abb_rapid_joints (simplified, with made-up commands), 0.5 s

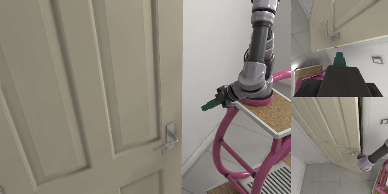R joints -37 13 7 123 -74 77 54, 634 57 1180, 39 -59 -71, -14 -80 59, 0. Camera 1285 955 2014, -32 -75 -57, -90 43 -5
MoveAbsJ [-37.1,13.2,6.5,123.2,-73.8,77.3,54.2], v10, fine, tool0;
g_MoveTo 0.0;

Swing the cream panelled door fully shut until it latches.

MoveAbsJ [-40.7,23.8,-0.8,120.4,-95.9,87.2,61.4], v200, fine, tool0;
